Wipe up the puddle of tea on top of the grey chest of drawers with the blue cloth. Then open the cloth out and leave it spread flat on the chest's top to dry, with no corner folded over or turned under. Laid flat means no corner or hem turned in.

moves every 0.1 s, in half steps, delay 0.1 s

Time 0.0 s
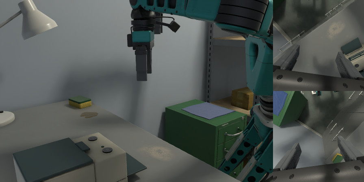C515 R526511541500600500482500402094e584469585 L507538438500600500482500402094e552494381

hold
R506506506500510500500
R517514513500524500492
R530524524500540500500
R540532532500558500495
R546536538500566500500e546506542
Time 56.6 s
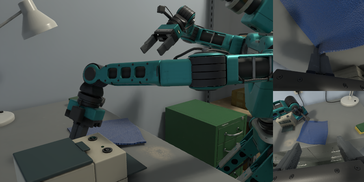C515 R514525491433558453443500582092e570515585 L454584415466592481585522452005e541527396

hold
hold
L489500493
L477500485
L474502483
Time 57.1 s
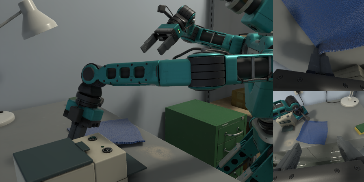C515 R514525491433558454443500582092e570515585 L453584414466592481585522452005e540527397

L476500484
L476500484
L477500485
L485500490
hold
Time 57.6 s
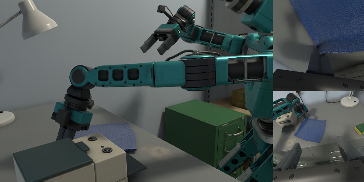C515 R514525491433558454443500582092e570515585 L446584410466592481585522452005e537529405

hold
hold
hold
L501500497500500500523
L500500496
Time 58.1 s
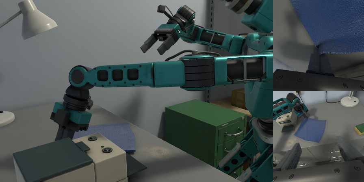C515 R514525491433558454443500582092e570515585 L446584410466592481585522452005e537529406

L500500493
L500500493
L501498490
L501494490
L501486495
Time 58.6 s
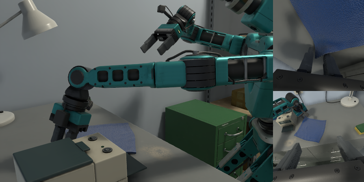C515 R514525491433558454443500582092e570515585 L446583408466592481585522452028e537529405

L501476497500500500505
L501460497
L501450497500500500509
R500500500 L502446496
L505444497500500500510
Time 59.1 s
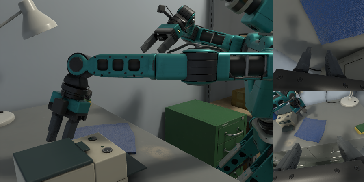C515 R514525491433558454443500582092e570515585 L446573407465592482585522452037e538525404

L513442499
L522438501500500500515
L530436503
L537434504499500498518
L540432504
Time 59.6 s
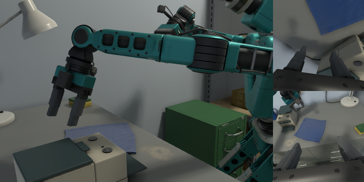C515 R514525491433558454443500582092e570515585 L452556407465592481585522452065e541517399

L541430506500500500518
L543432505
L540434504500500500512e522466482
L531446505
L523462503
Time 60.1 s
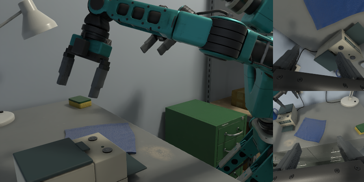C515 R514525491433558454443500582092e570515585 L463537408465592481585522452094e547508391

L511482503
L503494501
hold
hold
hold
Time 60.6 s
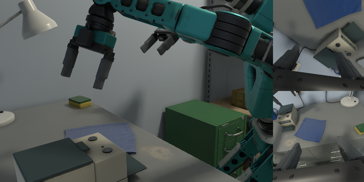C515 R514525491433558454443500582092e570515585 L465533408465592481585522452094e549506390

hold
hold
hold
hold
hold
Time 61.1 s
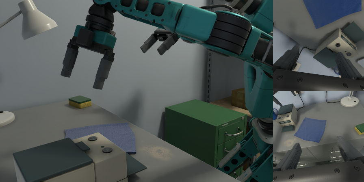C515 R514525491433558454443500582092e570515585 L465534408465592481585522452094e549506390

hold
hold
hold
hold
hold
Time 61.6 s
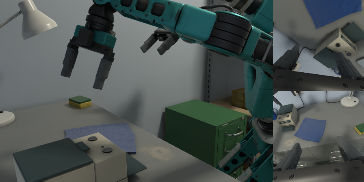C515 R514525491433558454443500582092e570515585 L465534408465592481585522452094e549506390

hold
hold
hold
hold
hold
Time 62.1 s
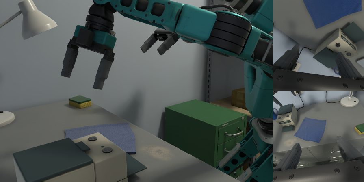C515 R514525491433558454443500582092e570515585 L465534408465592481585522452094e549506390

done
